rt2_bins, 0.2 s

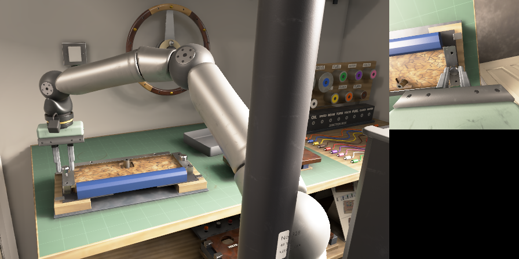R 596 289 939, 0 0 -100, 14 99 0, 22. Base. Camera -284 346 1333, 84 -43 -32, -45 -89 2

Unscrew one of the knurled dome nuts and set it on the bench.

0 102 133 132 128 128 70 255 128 128 128
